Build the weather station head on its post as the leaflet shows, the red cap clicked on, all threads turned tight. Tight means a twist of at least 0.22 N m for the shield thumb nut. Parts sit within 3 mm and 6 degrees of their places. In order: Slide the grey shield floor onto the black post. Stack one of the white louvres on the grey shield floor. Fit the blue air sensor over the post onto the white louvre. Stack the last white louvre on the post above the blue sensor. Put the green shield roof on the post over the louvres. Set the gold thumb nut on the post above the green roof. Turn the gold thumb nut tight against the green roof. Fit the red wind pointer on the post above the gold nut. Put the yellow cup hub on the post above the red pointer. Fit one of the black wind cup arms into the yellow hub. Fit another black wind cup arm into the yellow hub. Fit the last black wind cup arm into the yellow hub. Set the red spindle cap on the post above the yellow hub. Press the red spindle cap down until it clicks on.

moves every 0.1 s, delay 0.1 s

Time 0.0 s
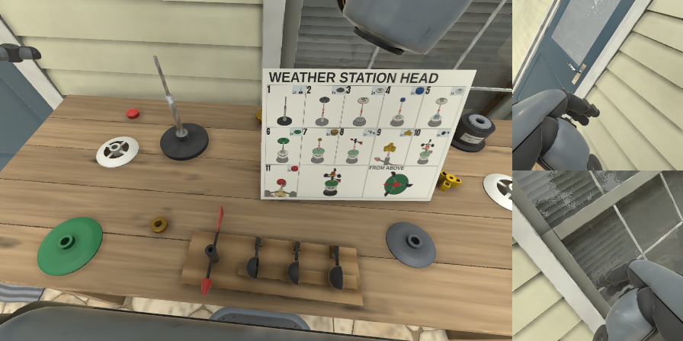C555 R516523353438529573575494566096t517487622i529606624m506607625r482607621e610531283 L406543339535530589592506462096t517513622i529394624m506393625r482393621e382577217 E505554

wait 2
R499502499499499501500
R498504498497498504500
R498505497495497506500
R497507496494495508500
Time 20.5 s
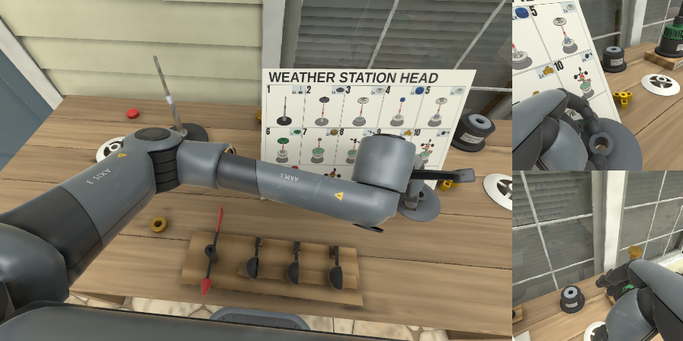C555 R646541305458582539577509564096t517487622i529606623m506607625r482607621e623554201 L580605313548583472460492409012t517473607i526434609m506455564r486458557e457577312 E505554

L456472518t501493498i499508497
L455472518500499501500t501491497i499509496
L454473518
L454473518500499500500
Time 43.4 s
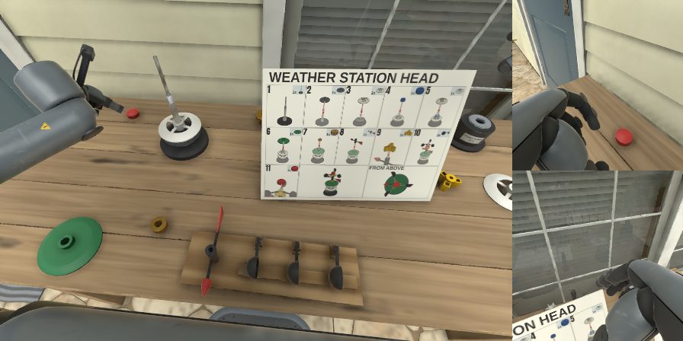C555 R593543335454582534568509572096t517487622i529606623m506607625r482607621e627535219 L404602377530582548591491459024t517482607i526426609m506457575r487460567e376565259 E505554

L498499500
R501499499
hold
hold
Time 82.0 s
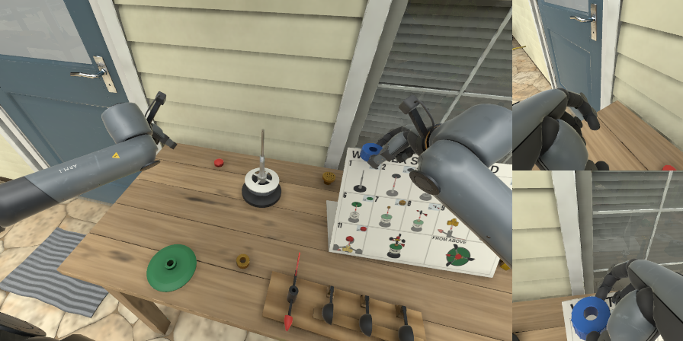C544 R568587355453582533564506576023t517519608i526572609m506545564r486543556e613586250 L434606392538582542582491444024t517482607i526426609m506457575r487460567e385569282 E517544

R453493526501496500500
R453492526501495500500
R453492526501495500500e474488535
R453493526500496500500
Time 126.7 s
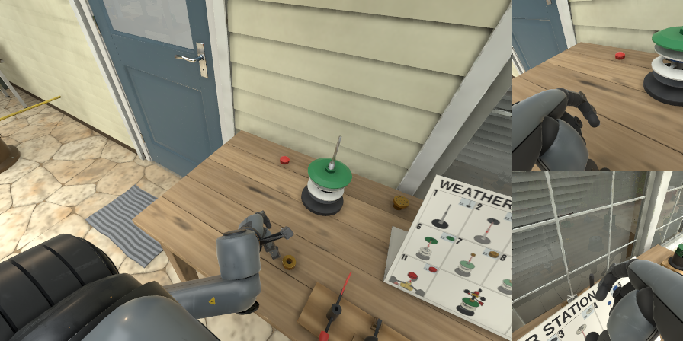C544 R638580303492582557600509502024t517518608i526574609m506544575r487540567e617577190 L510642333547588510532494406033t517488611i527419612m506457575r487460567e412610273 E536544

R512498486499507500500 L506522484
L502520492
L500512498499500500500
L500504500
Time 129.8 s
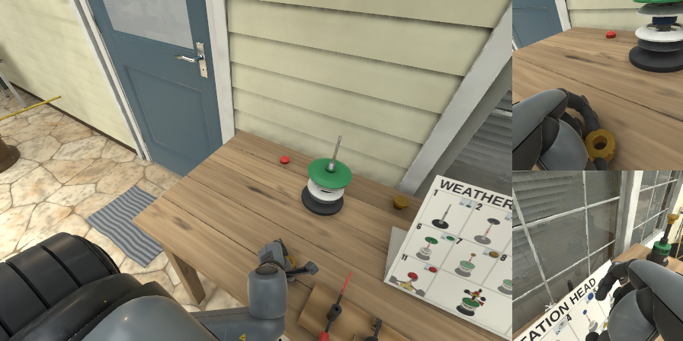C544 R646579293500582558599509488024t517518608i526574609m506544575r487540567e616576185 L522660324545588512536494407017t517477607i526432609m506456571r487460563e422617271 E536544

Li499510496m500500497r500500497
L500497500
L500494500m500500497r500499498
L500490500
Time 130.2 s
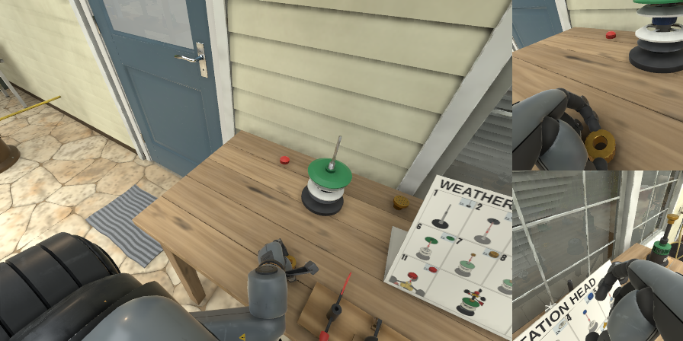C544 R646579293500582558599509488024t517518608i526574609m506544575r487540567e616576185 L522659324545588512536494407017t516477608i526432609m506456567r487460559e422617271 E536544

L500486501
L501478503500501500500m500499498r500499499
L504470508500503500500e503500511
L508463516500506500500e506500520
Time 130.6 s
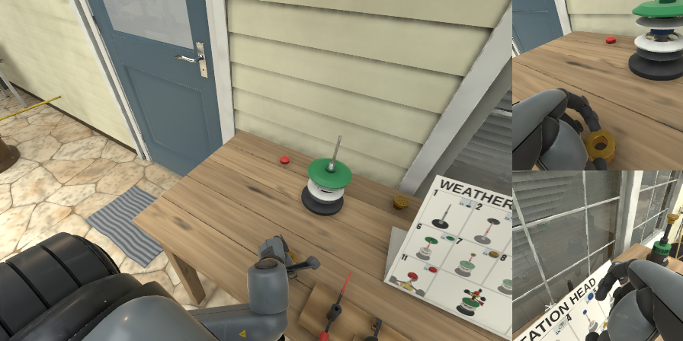C544 R646579293500582558599509488024t517518608i526574609m506544575r487540567e617576185 L522654324545588512536494407016t516477608i526432610m506456565r487459558e422617271 E536544

L511459524500508500500e511501527
L514458530500509500500e516501532
L516458532500508500500e521500535
L517459533500508500500
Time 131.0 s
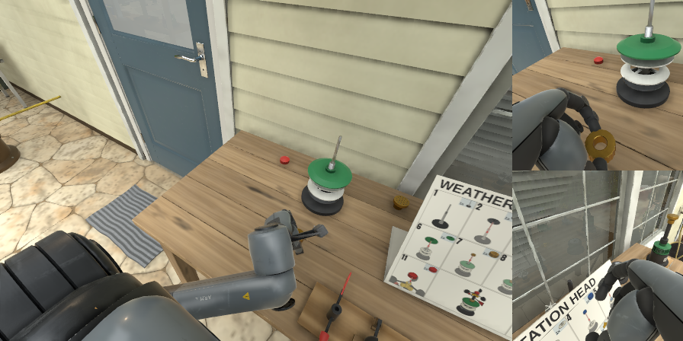C544 R646579293500582558599509488024t517518608i526574609m506544575r487540567e617576185 L526636334547588507525494403017t516477608i526432610m506455564r487458557e427617282 E536544

L518459533500508500500
L517458532500508500500
L517457531501508500500
L516458532501509500500e524486537
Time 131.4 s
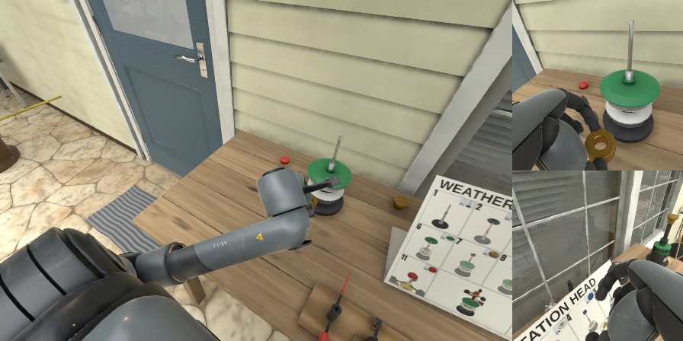C544 R646579293500582558599509488024t517518608i526574609m506544575r487540567e616576185 L533621346547588501515493401017t516477608i526432610m506455564r487458557e438616297 E536544

L517459533500510500500e523482537
L518460534500509500500e525479535
L519461534500508500500
L521463533501507500500
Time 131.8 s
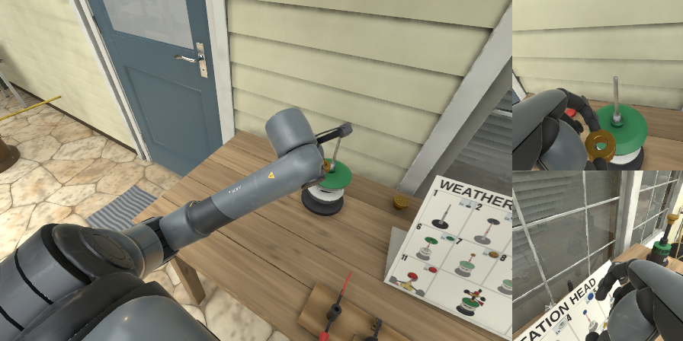C544 R646579293500582558599509488024t517518608i526574609m506544575r487540567e617576185 L542601362546588494499493400017t516477608i526432610m506455564r487458557e449609313 E536544

L521466531501506499500
L519473527500505499500
L517481522500504499500
L515494517501503500500
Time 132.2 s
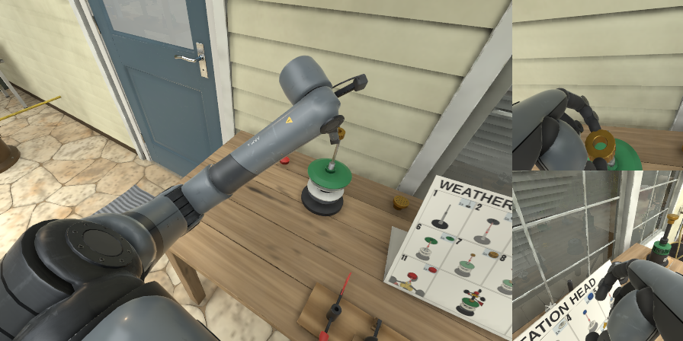C544 R646579293500582558599509488024t517518608i526574609m506544575r487540567e616576185 L550587375546588489489493401017t516477608i526432610m506455564r487458557e461599325 E536544

L512505514501503500500
L507514508
L502517503t503492497i499510495r500499499
L500512500
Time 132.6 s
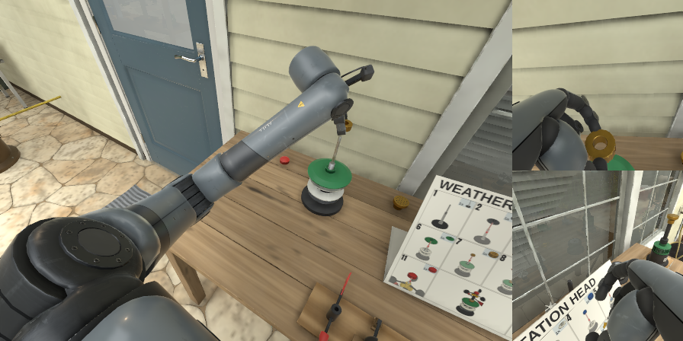C544 R646579293500582558599509488024t517518608i526574609m506544575r487540567e616576185 L556587381545588487484493401017t516477608i526432610m506455564r487458557e464596327 E536544

hold
hold
hold
L498503501500501500500
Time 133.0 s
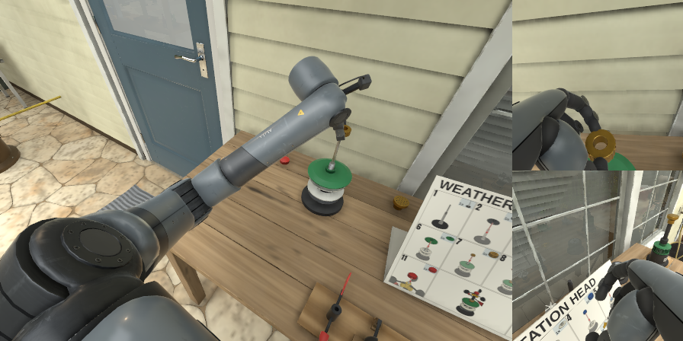C544 R646579293500582558599509488024t517518608i526574609m506544575r487540567e616576185 L556591381545588487484494401017t517477608i526432609m506455564r486457556e464597326 E536544

L497507502501501501500
L497514501
L499522500
L500531499
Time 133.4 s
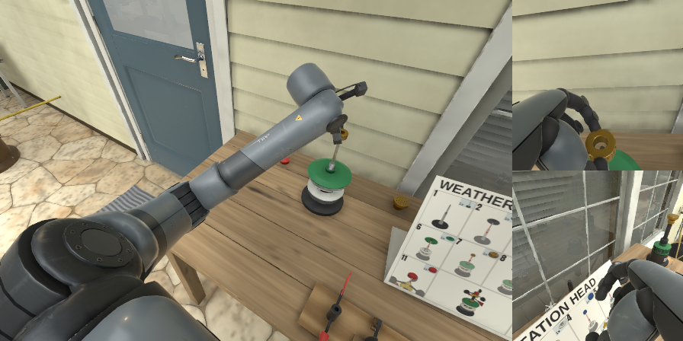C544 R646579293500582558599509488024t517518608i526574609m506544575r487540567e616576185 L555595381544589488484495401017t517477608i526432609m506455564r486457556e462599325 E536544

L500535500e490511490
L500536500e490511491
L500532500
L500523500
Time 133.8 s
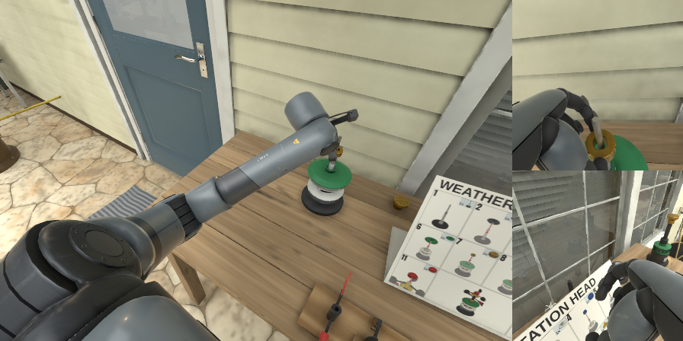C544 R646579293499582558599509488024t517518608i526574609m506544575r487540567e616576185 L555610381544589488484495402017t517477608i526432609m506455564r486457556e459603321 E536544

L500514499
L499509499
L500506500
L500505500
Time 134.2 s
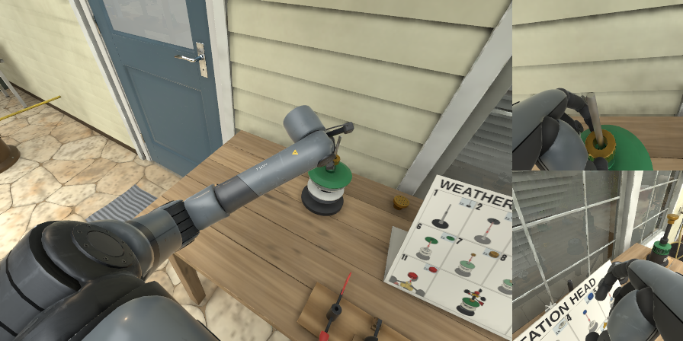C544 R646579293500582558599509488024t517518608i526574609m506544575r487540567e616576185 L555616381544589488484495401017t517477608i526432609m506455564r486457556e457605318 E536544

L500505500
hold
hold
hold
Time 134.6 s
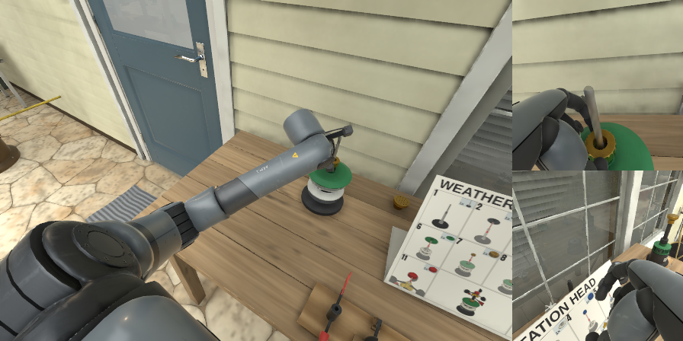C544 R646579293500582558599509488024t517518608i526574609m506544575r487540567e616576185 L555618381544589488484495401017t517477608i526432609m506455564r486457556e457606318 E536544

L499503500
L499506499
L500506499
L500504500
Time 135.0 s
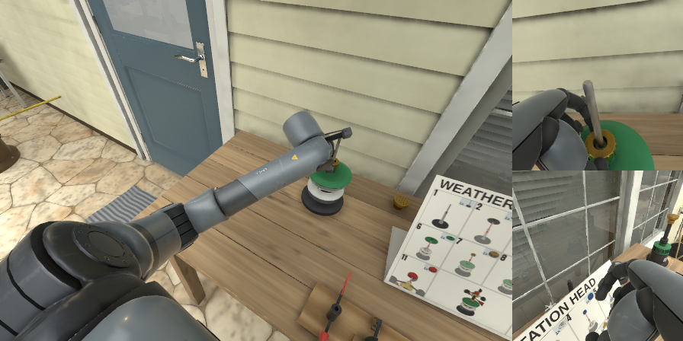C544 R646579293500582558599509488024t517518608i526574609m506544575r487540567e616576185 L555620381544589488484495401017t517477608i526432609m506455564r486457556e457606317 E536544

hold
hold
hold
L500499501500505500500
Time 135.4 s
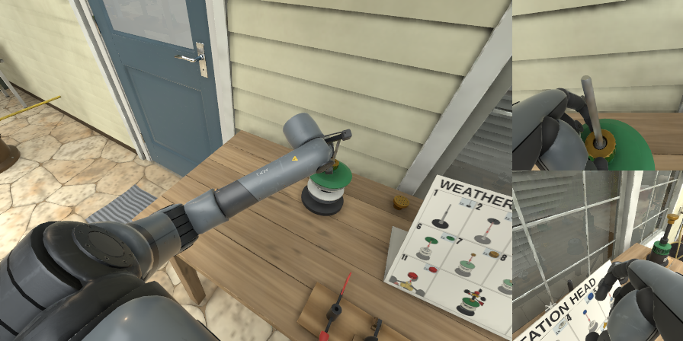C544 R646579293500582558599509488024t517518608i526574609m506544575r487540567e616576185 L555621381544589488484495401017t517477608i526432609m506455564r486457556e457607317 E536544

L500499501500511500500
L500499502500517499500
L501499502500523500500
L501500503500529500500
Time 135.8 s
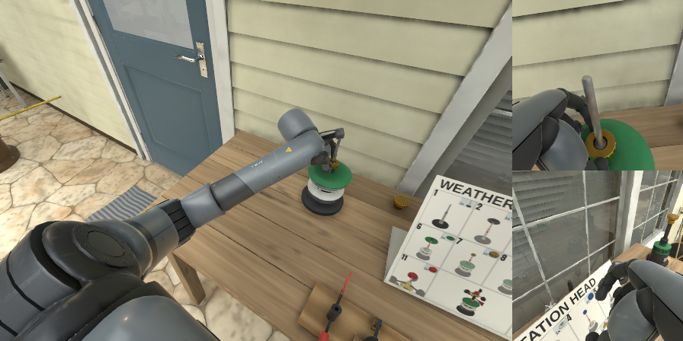C544 R646579293500582558599509488024t517518608i526574609m506544575r487540567e616576185 L555621381541589479465495407017t518477608i526432609m506455564r486457556e455605319 E536544

L502500503500534500500
L503500503500537500500
L503500503500539500500
L504500503500539500500
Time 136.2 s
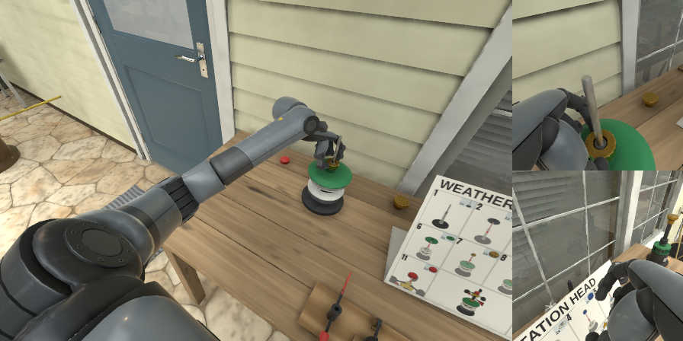C544 R646579293500582558599509488024t517518608i526574609m506544575r487540567e617576185 L556621382526589462423495436017t518477608i526432609m506455564r486457556e457596327 E536544

L504499502500537500500
L504499502500531500500
L503499501500526500500
L503499501500520500500
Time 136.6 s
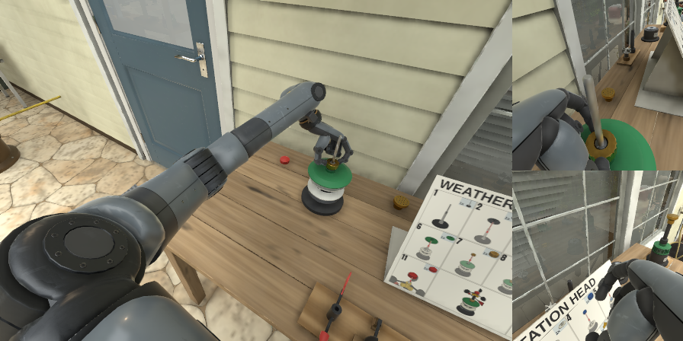C544 R646579293500582558599509488024t517518608i526574609m506544575r487540567e617576185 L557621382504589454402495482018t519478608i526432609m506455564r486457556e472584333 E536544

L502499501500514500500
L501498500501507500500
hold
hold
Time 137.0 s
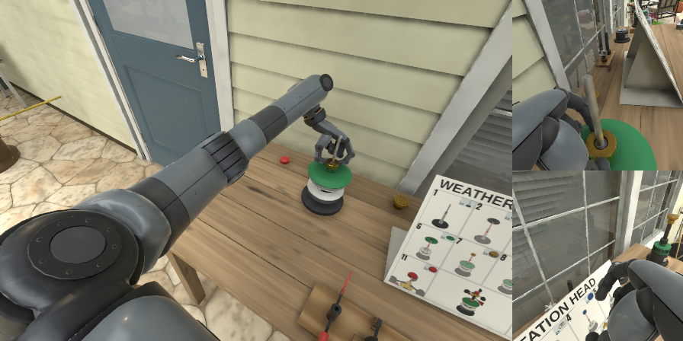C544 R646579293500582558599509488024t517518608i526574609m506544575r487540567e616576185 L557621382497589454400496499018t519478608i526432609m506455564r486457556e483575334 E536544

hold
L500499500499500501500t500493498i499508496
L499499500498499501500t500498499i500503499
L498499500t500501500i500499500
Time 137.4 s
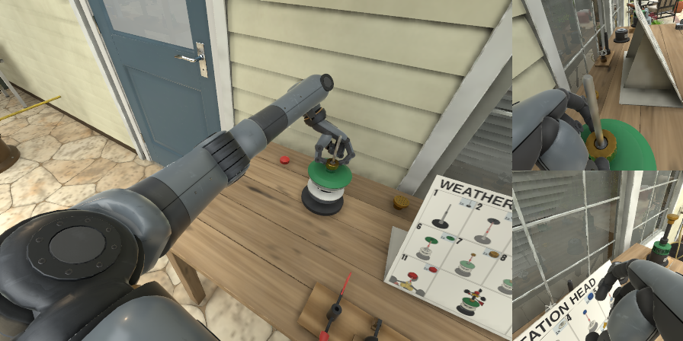C544 R646579293500582558599509488024t517518608i526574609m506544575r487540567e617576185 L557621382496588454400495499018t518478608i526432609m506455564r486457556e483574334 E536544

L498499500499498500500t500502500
L498500500500493500500t500503500i500498500
L498500500500488500500t500503500i500498500
L497500500500482500500t501505500i501493500m500500502r500501502
